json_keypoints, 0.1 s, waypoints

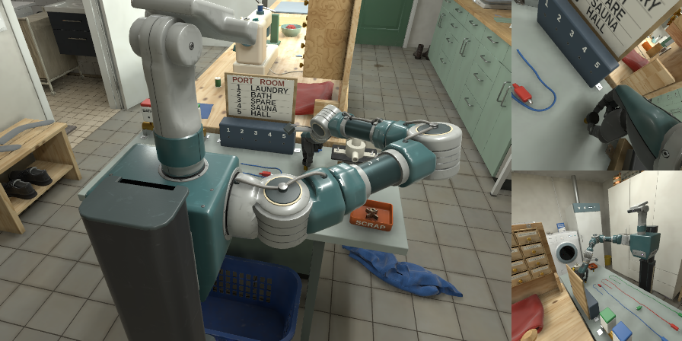R 596 -174 917, 1 0 -100, 94 34 1, 11, tips 15 28 124, 16 64 125, 7 44 68, -9 40 60, -21 39 54. Base. Camera -380 -223 1558, 80 18 -58, 22 -97 0
{"arm": {"points": [595.4, -174.0, 1037.4, 582.0, -179.5, 917.3, 610.8, -169.2, 917.5], "thumb": [14.9, 28.2, 123.9], "index": [15.7, 63.9, 124.8], "middle": [6.8, 43.7, 68.0], "ring": [-9.3, 39.7, 60.4], "little": [-21.0, 39.2, 54.3]}, "base": [0.0, 0.0, 0.000]}

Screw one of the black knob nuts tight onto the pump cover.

{"arm": {"points": [595.3, -174.1, 1052.4, 587.0, -177.7, 932.3, 605.8, -171.0, 932.5], "thumb": [16.3, 43.9, 119.2], "index": [17.5, 49.7, 120.3], "middle": [6.8, 43.7, 65.4], "ring": [-9.9, 39.9, 59.2], "little": [-20.6, 39.2, 53.4]}}
